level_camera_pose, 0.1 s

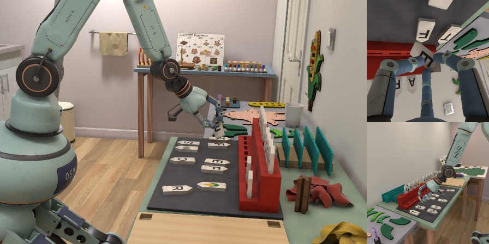R 109 371 1312, 64 72 27, 14 -45 88, 22, tips 0 -16 144, 20 8 146, -19 8 146. Base. Camera 1204, 1 27 96, 100 -2 0
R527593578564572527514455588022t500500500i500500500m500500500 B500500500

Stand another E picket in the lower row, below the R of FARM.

R532592573576561520533436569008i492498497m509498497
